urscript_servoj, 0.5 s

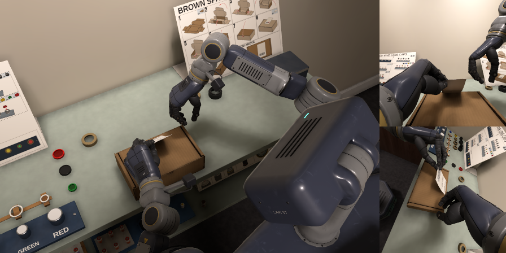R joints 23 84 -65 65 94 -87 -31, 550 -64 934, -12 -10 -99, 27 95 -13, 14, tips 15 32 124, 21 61 125, 4 61 126, -13 63 122, -27 64 109. L joints 70 30 -102 124 -29 -41 86, 511 77 944, 71 -49 -51, -68 -29 -67, 0, tips 14 -42 124, 21 -50 126, 2 -53 125, -13 -47 121, -28 -49 109. Torso joints 468. Base. Camera -99 283 1758, 57 -31 -76, -50 -87 -2
servoj([0.4029, 1.4681, -1.1426, 1.1381, 1.6396, -1.5257, -0.5471]) # right
rq_move(217) # right
set_thumb([0.015, 0.032, 0.124]) # right
set_index([0.021, 0.061, 0.125]) # right
set_middle([0.004, 0.061, 0.126]) # right
set_ring([-0.013, 0.063, 0.122]) # right
set_little([-0.027, 0.064, 0.109]) # right
servoj([1.2267, 0.5266, -1.7792, 2.1636, -0.4975, -0.7230, 1.5002]) # left
rq_move(255) # left
set_thumb([0.014, -0.042, 0.124]) # left
set_index([0.021, -0.050, 0.126]) # left
set_middle([0.002, -0.053, 0.125]) # left
set_ring([-0.013, -0.047, 0.121]) # left
set_little([-0.028, -0.049, 0.109]) # left
set_torso([0.468])
set_base([0.000, 0.000, 0.0000])

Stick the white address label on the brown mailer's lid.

servoj([0.4022, 1.4689, -1.1424, 1.1368, 1.6399, -1.5262, -0.5474]) # right
set_thumb([0.015, 0.031, 0.124]) # right
set_index([0.021, 0.061, 0.126]) # right
servoj([1.4836, 0.5027, -2.0774, 2.1639, -0.6912, -0.6456, 1.6270]) # left
set_thumb([0.020, -0.075, 0.106]) # left
set_index([0.019, -0.026, 0.113]) # left
set_middle([0.005, -0.041, 0.119]) # left
set_base([0.000, 0.000, -0.0001])
